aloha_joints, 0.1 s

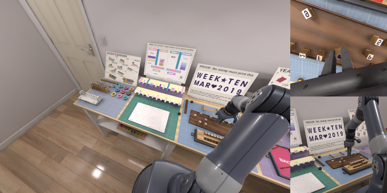R joints 23 49 74 0 57 -52, 543 -201 44, 1 0 -100, -48 88 0, 14. Torso joints 465. Base. Camera 17 181 686, 65 24 -72, 35 -94 0
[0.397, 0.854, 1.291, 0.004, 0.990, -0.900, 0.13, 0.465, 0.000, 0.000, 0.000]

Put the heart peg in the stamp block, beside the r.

[0.398, 0.798, 1.293, 0.003, 1.044, -0.838, 0.00, 0.465, 0.000, 0.000, 0.000]
